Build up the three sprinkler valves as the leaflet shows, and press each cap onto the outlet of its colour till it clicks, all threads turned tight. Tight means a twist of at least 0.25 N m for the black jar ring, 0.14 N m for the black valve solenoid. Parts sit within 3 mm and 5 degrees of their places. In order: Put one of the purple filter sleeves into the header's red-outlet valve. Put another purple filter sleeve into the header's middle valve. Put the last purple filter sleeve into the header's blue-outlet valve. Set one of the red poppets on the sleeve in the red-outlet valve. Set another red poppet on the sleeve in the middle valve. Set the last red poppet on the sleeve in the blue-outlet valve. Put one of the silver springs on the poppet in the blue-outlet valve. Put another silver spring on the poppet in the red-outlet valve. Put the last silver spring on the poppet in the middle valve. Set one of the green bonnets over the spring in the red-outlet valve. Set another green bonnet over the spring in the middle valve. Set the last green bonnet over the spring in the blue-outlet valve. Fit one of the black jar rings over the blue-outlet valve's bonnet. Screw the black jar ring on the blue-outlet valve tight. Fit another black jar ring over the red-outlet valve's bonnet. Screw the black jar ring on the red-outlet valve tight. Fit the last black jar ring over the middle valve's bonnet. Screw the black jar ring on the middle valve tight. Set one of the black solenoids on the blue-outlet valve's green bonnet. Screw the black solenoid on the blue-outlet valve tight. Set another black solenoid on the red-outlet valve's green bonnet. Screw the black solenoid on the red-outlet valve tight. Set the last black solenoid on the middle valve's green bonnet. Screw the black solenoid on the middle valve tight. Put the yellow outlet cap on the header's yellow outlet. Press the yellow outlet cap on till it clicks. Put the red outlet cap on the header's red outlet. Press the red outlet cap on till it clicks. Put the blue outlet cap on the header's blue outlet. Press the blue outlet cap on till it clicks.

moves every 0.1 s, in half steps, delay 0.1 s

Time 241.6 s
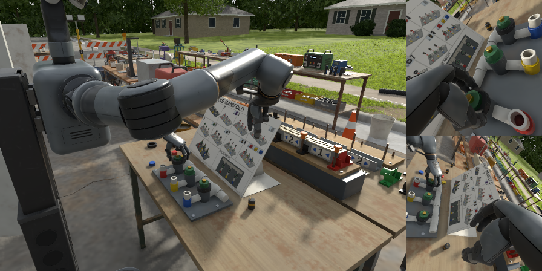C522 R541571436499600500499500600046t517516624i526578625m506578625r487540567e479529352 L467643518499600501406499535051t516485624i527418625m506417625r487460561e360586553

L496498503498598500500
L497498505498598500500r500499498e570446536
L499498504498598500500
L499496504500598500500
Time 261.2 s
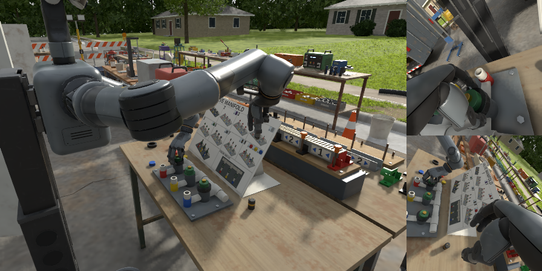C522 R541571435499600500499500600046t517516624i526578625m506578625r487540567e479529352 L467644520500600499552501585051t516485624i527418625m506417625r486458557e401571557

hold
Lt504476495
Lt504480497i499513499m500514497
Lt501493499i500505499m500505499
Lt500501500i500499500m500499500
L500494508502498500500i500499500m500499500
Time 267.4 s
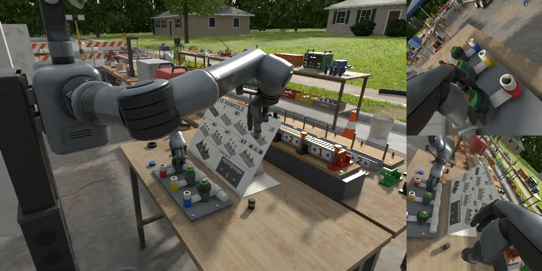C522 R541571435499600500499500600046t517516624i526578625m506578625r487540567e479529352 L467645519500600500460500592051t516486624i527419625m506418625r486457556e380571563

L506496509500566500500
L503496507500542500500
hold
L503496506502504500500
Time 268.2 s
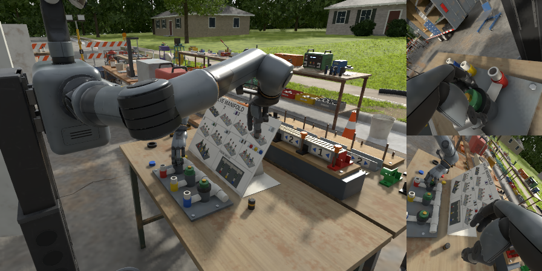C522 R541571436499600500499500600046t517516624i526578625m506578625r487540567e479529352 L467645519500600500502500600051t518485624i527419625m506418625r486457556e390572561

L503496507500538500500
hold
Lt496475494
hold
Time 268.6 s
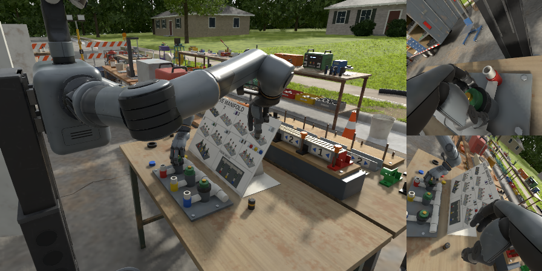C522 R541571435499600500499500600046t517516624i526578625m506578625r487540567e479529352 L468645519500600499522501598051t520485624i527418625m506418625r486457556e394572560

L499496506502508500500
L501496506502532500500t494476494i499517497
L502494508502552500500
L500494508500540500500
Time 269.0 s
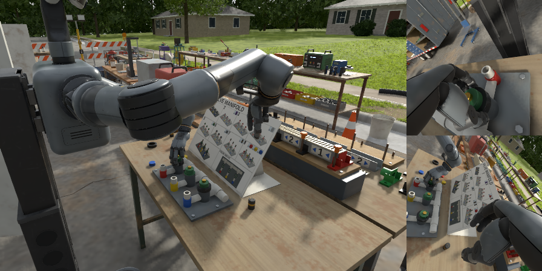C522 R541571436499600500499500600046t517516624i526578625m506578625r487540567e479529352 L468645519501600499535500594050t520485624i527418625m506418625r486457556e399571558

hold
hold
hold
L496496509502506502500t497488498i500509499m500508498
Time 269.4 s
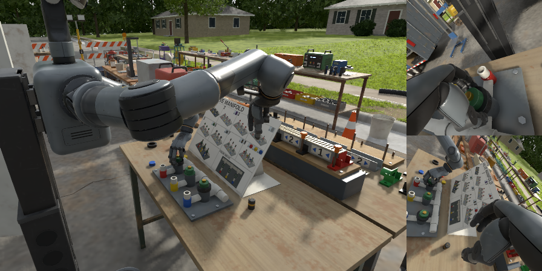C522 R541571435499600500499500600046t517516624i526578625m506578625r487540567e479529352 L468644519501600499544500590051t519485623i527417625m506418625r486457556e400571557

Lt501500500i500499500m500501500
Lt500501500m500499500
Lt500502500i500499500m500499500
L497498507500502500500t499502500i500499500m500499500
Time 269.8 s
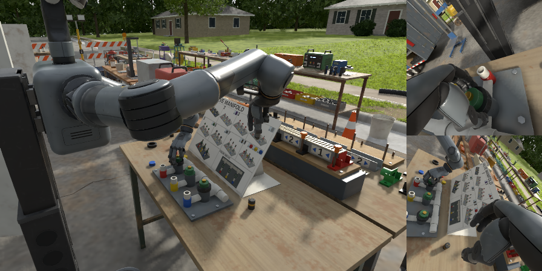C522 R541571435499600500499500600046t517516624i526578625m506578625r487540567e479528352 L468644520501600500545500589055t520486623i527414625m506415625r486457556e400571557

Lt500503500i500498500m500499500
L499500504500500502500t499510500i501492500m500494499r500502504
L500498502502496502500t498510500i501491500m500493499r500503506
L500496500500478500500i500495500m500494499r500502507
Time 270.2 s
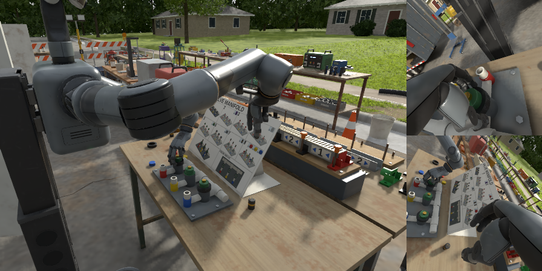C522 R541571436499600500499500600046t517516624i526578625m506578625r487540567e480529352 L468644521500600500545500589066t519492624i528409625m506410625r487458558e400571558

L498494498500458500500i500501500m500499500r500501506
L496490499500440500500i500504500m500502500r500500504e447494522
L498484498500430500500r500500503e436488527
L498480498498426500500i500502500m500502500
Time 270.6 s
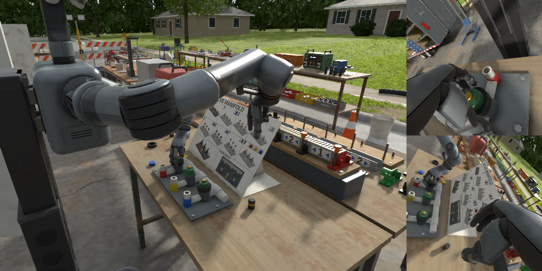C522 R541571436499600500499500600046t517516624i526578625m506578625r487540567e479528352 L468642520500600501510499600073t517497623i528408625m506408624r487460565e389570562

L498474498498426500500
L498468498500434498500
L496464499500444498500
L490456510498460500500
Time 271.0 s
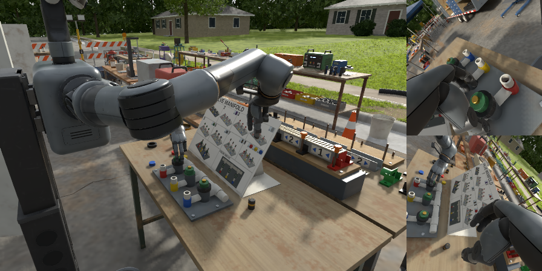C522 R541571436499600500499500600046t517516624i526578625m506578625r487540567e479529352 L467637520501600500463500593072t517497623i528409625m506409624r487460566e378568565

L481454528498474500500
L465470553500478500500
L451490574500476502500
L445506586500472502500
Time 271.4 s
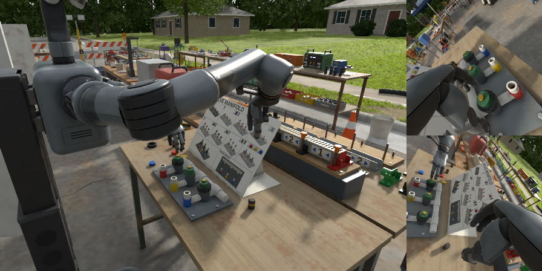C522 R541571436499600500499500600046t517516624i526578625m506578625r487540567e479529352 L462628528501600500439500580072t517497623i528409625m506409624r487460566e362559568

L445518586500470500500e435454498
L447524585498468500500
L447524585500468500500
L447524585500466500500
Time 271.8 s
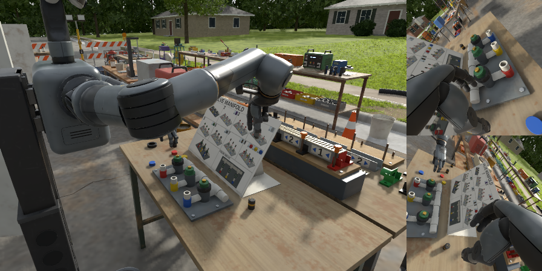C522 R541571436499600500499500600046t517516624i526578625m506578625r487540567e479528352 L451631545500600500424500565072t517497623i528409625m506409624r487460566e352551567

L447524585500464502500
L447524585500464502500
L447522585500466500500
L447524583500466500500
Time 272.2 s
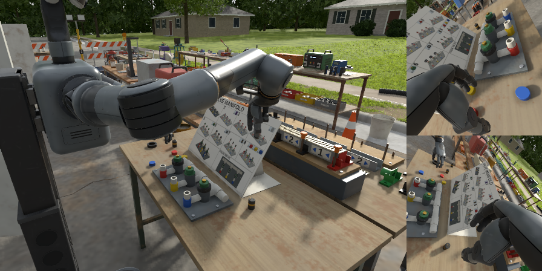C522 R541571436499600500499500600046t517516624i526578625m506578625r487540567e479528352 L437637567500600500408500540072t517497623i528409625m506409624r487460566e341542565

L447524585500466502500
L449522585500468502500
L451522583500470500500
Re500502500 L453522576500472500500e495494497
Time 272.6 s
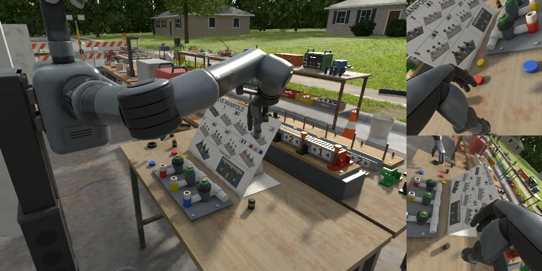C522 R541571436499600500499500600046t517516624i526578625m506578625r487540567e479528352 L426642585499600500401499515072t517497623i528409625m506409624r487460566e338540563

L459522565502474500500
L470522546502478500500
L481524528500482502500
L490514514500488502500
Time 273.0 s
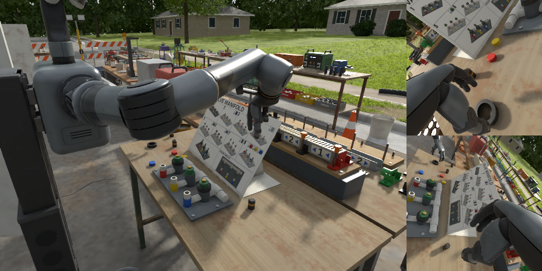C522 R541571436499600500499500600046t517516624i526578625m506578625r487540567e479529352 L418647597500600500400500498072t517497623i528409625m506409624r487460566e337541563

hold
L500500500
hold
hold
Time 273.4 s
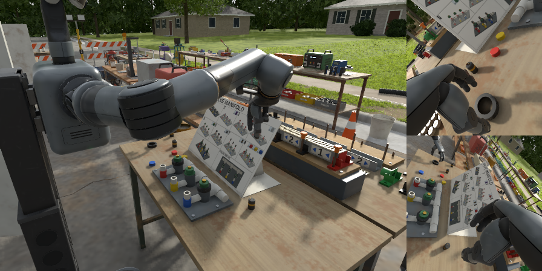C522 R541571436499600500499500600046t517516624i526578625m506578625r487540567e479529352 L417648599499600500400499493072t517497623i528409625m506409624r487460566e338541563

Re500500500 Le491512496
Le484526491
Le477532486
Le474538483
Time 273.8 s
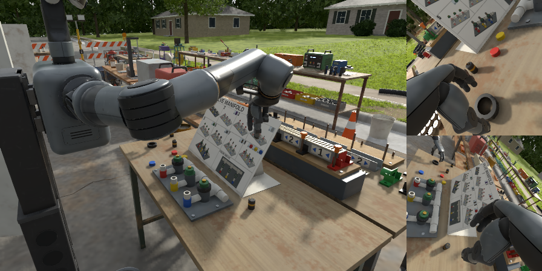C522 R541571436499600500499500600046t517516624i526578625m506578625r487540567e479529352 L417648599499600500400499493072t517497623i528409625m506409624r487460566e334546561

L500500500e474548479
Le475554474
L498500502e476560470
Le479564467
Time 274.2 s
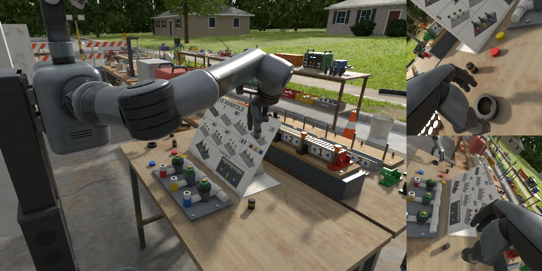C522 R541571436499600500499500600046t517516624i526578625m506578625r487540567e479528352 L417648599499600500400499493072t517497623i528409625m506409624r487460566e329558556

Le485570464
L500498500e492574461
L500498502e500574457
L500500502502500500500e508576456
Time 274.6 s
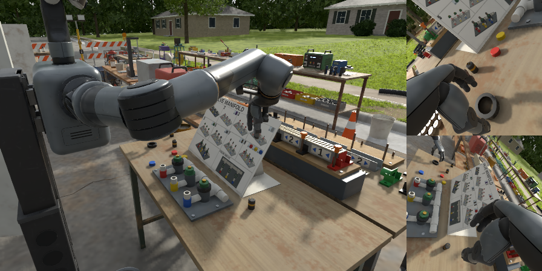C522 R541571436499600500499500600046t517516624i526578625m506578625r487540567e479529352 L417648599499600500400499493072t517497623i528409625m506409624r487460566e327574547

L500500500e516576454
L498500500e526574452
Le536570452
Le539560458
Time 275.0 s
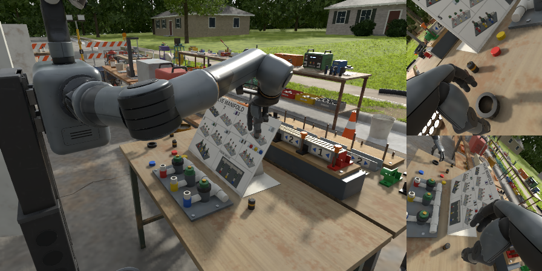C522 R541571436499600500499500600046t517516624i526578625m506578625r487540567e479528352 L417648599499600500400499493072t517497623i528409625m506409624r487460566e333590537

hold
L500500500
hold
hold
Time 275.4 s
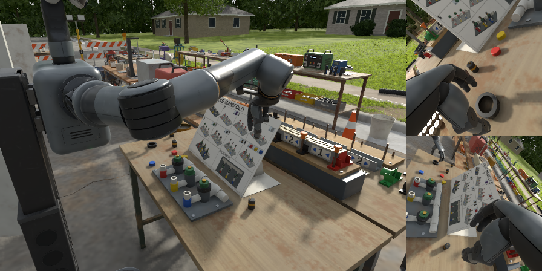C522 R541571436499600500499500600046t517516624i526578625m506578625r487540567e479528352 L417648599499600500400499493072t517497623i528409625m506409624r487460566e335594534

L503516495
L509532492
L509540494
L506540497
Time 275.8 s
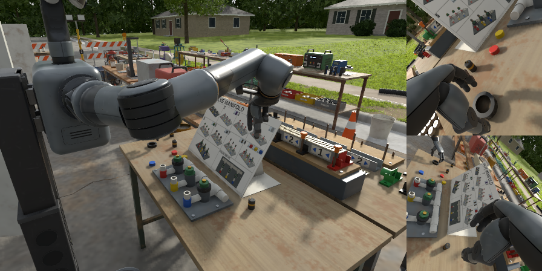C522 R541571436499600500499500600046t517516624i526578625m506578625r487540567e479528352 L418653598499600500400499493072t517497623i528409625m506409624r487460566e337595533

L502536498500500498500
L500528498
L500514500
hold
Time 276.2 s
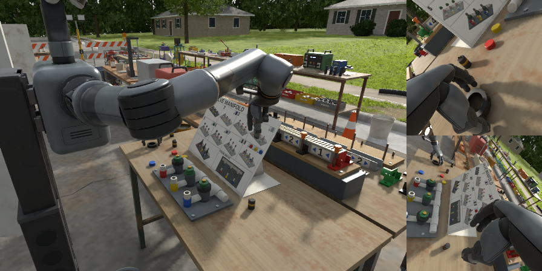C522 R541571436499600500499500600046t517516624i526578625m506578625r487540567e479528352 L418660598500600500400500494072t517497623i528409625m506409624r487460566e338597533

L500500500
hold
Lt500496500i500503500m500503500
Lt500494500i500505500m500505500
Li500505500m500505500
Lt499495500i500505500m500505500
